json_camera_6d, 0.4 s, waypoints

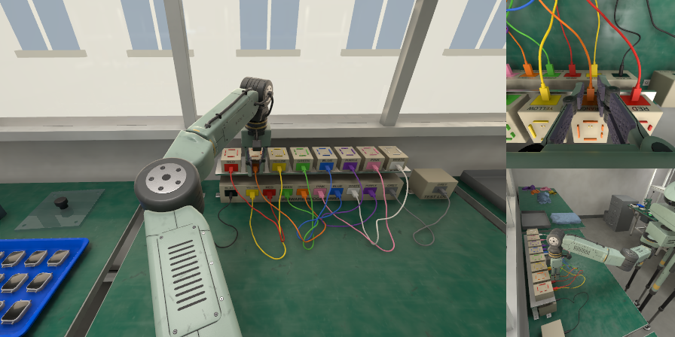R 8 -2 756, 0 80 59, -100 1 -2, 22. Base. Camera 567, 0 -84 -54
{"arm": {"position": [0.008, -0.002, 0.756], "rotation": [0.028, 0.595, -0.804, -1.000, 0.014, -0.024], "gripper": 0.022}, "base": [0.000, 0.000, 0.000]}

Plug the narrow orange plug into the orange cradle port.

{"arm": {"position": [0.008, -0.007, 0.729], "rotation": [0.028, 0.594, -0.804, -1.000, 0.014, -0.024], "gripper": 0.060}, "base": [0.000, 0.000, 0.000]}
